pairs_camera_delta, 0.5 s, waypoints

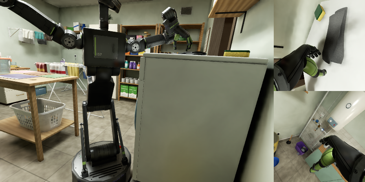R -387 -452 480, -3 100 -1, 11 0 -99, 96, tips 15 -12 123, 21 106 124, 4 106 125, -13 107 122, -28 104 102. L 292 -281 869, 9 81 59, -88 -21 42, 60, tips 15 -9 125, 21 -84 126, 4 -84 126, -13 -85 121, -27 -87 109. Camera 1135, 6 -97 -24

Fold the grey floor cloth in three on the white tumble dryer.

R: position x=+0 y=+0 z=+0 | L: position x=+50 y=-38 z=-38 rotation rx=-9.6 ry=-1.7 rz=-0.9 grip=+1 thumb thumb_x=+0 thumb_y=+0 thumb_z=+0 index index_x=+0 index_y=+0 index_z=+0 middle middle_x=+0 middle_y=+0 middle_z=+0 ring ring_x=+0 ring_y=+0 ring_z=+0 little little_x=+0 little_y=+0 little_z=+0
